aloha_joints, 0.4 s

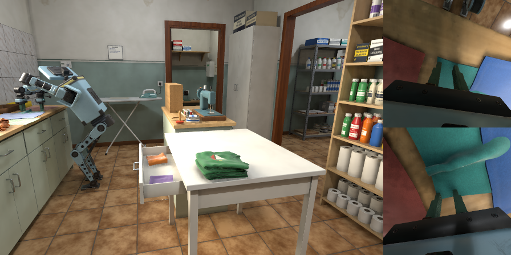R joints 126 7 -91 68 94 -92 -108, 583 -8 902, 0 0 -100, 19 98 0, 28. L joints 151 11 -112 110 -68 67 94, 405 0 903, 1 0 -100, -8 100 0, 27. Torso joints 340. Base. Camera -594 2554 1291, -23 -94 -25, -97 23 1
[2.627, 0.185, -1.956, 1.925, -1.180, 1.166, 1.647, 0.25, 2.208, 0.120, -1.585, 1.183, 1.649, -1.600, -1.887, 0.25, 0.340, 0.000, 0.000, 0.000]

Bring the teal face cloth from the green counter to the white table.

[2.623, 0.183, -1.960, 1.927, -1.186, 1.160, 1.650, 0.25, 2.202, 0.120, -1.587, 1.185, 1.644, -1.596, -1.887, 0.25, 0.340, 0.000, 0.000, 0.000]
